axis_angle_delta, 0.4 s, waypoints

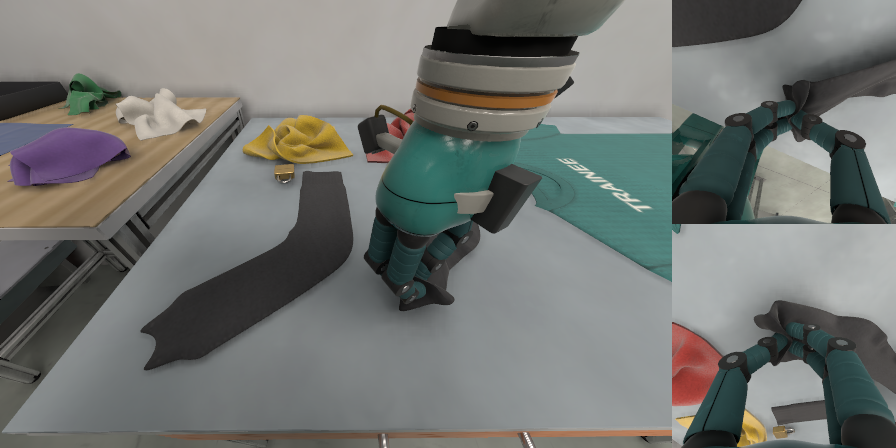R 540 -253 217, 0 1 -100, -99 13 0, 0, tips 0 -4 145, 12 10 147, -12 11 147. L 309 -79 217, -1 0 -100, 44 -90 0, 0, tips 0 16 144, 12 4 143, -12 3 145. Base. Head -3 43. Camera 191 -4 403, 73 -4 -68, -5 -100 0

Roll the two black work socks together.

right position: 0.2 2.5 1.2; rotation: 0.03 0.12 0.99 1.0; thumb: 0.0 2.6 -1.7; index: 0.0 -2.2 -1.1; middle: 0.0 -2.3 -1.2
left position: 0.1 2.2 1.3; rotation: 0.04 -0.11 0.99 1.0; thumb: 0.0 -2.2 -1.1; index: 0.0 1.2 -0.7; middle: 0.0 1.7 -1.0
base: 0.0 0.0 0.0
